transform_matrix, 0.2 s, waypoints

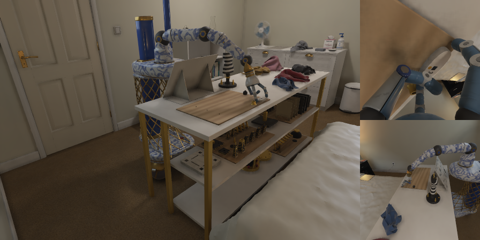R 741 206 773, 38 1 -93, 93 1 38, 91, tips 0 27 97, 58 34 146, -58 33 147. Base. Camera 1458 -1053 1249, -70 59 -40, 66 75 -5
matrix: -0.014 0.925 0.380 0.741 1.000 0.012 0.007 0.206 0.001 0.380 -0.925 0.773; gripper: 0.091; thumb: 0.000 0.027 0.097; index: 0.058 0.034 0.146; middle: -0.058 0.033 0.147
base: 0.000 0.000 0.000

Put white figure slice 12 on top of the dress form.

matrix: -0.014 0.925 0.380 0.741 1.000 0.013 0.007 0.206 0.002 0.380 -0.925 0.773; gripper: 0.085; thumb: 0.000 0.028 0.098; index: 0.050 0.029 0.146; middle: -0.050 0.029 0.147
